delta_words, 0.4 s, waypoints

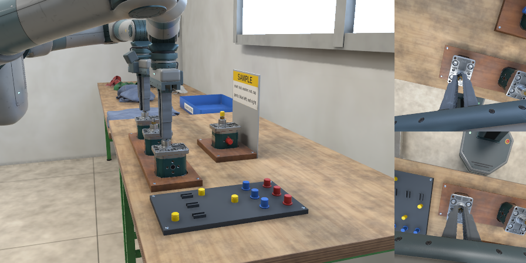R -84 242 938, -1 100 0, -32 0 95, 12. L -187 242 1305, 0 100 0, 62 0 -79, 12. Base. Camera 368, 0 25 97, 100 1 0

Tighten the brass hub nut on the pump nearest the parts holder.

R right 1 down 1 away 1 cw 60 close 12 L down 1 cw 61 close 12 B500500500
